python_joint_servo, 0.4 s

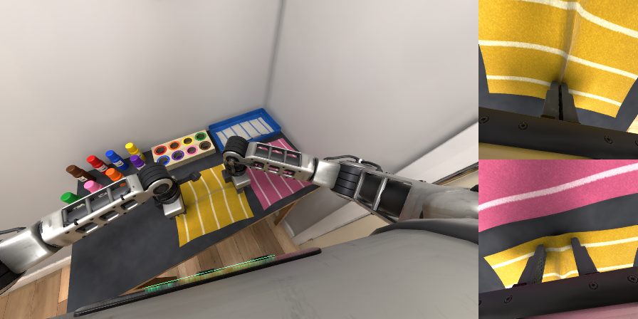R joints 36 21 -66 96 -139 93 -39, 368 -60 774, 0 0 -100, -98 -22 0, 40. L joints 33 39 -68 112 44 -89 -13, 324 139 773, 0 0 -100, -98 -21 0, 2. Torso joints 451. Base. Head -12 55. Camera 110 -15 1313, 56 -12 -82, -21 -98 0
right.servo_j([0.634, 0.364, -1.156, 1.681, -2.424, 1.630, -0.689])
right.gripper.move(0.040)
left.servo_j([0.575, 0.673, -1.193, 1.947, 0.770, -1.545, -0.222])
left.gripper.move(0.002)
torso.move(0.451)
base.move(0.000, 0.000, 0.000)
head.move(-0.208, 0.960)

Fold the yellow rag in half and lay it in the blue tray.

right.servo_j([0.634, 0.362, -1.158, 1.676, -2.424, 1.626, -0.690])
right.gripper.move(0.033)
left.servo_j([0.572, 0.673, -1.195, 1.940, 0.767, -1.538, -0.226])
left.gripper.move(0.000)
head.move(-0.209, 0.960)
